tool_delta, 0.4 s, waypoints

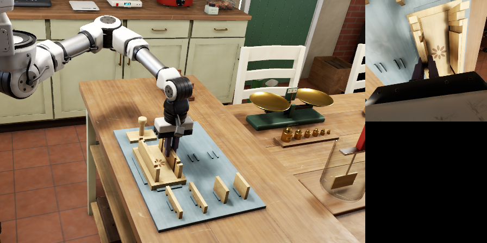R 41 679 968, 0 100 1, -92 0 -39, 11. Base. Camera 748, 6 50 86, 99 -12 0

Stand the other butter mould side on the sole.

R500501501500500500515 B500500500
